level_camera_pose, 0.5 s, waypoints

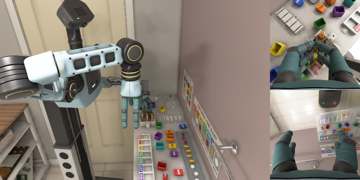R -25 375 546, 0 100 0, 14 0 99, 112, tips 19 -66 131, 19 66 131, -19 66 131, -19 -66 131. L 55 754 1118, 40 82 -41, -71 0 -70, 0, tips 18 5 131, 19 -9 130, -19 -12 131, -19 13 131. Base. Camera 831, -2 46 89, 100 5 0
R494594387500600500514500599112t500500500i500500500m500500500r500500500 L514688530540582459429500430000t500500500i500500500m500500500r500500500 B500500500

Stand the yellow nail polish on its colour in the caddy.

L514689530540582459429500430019t500516501i500488501m500491500r500507500 B501500500
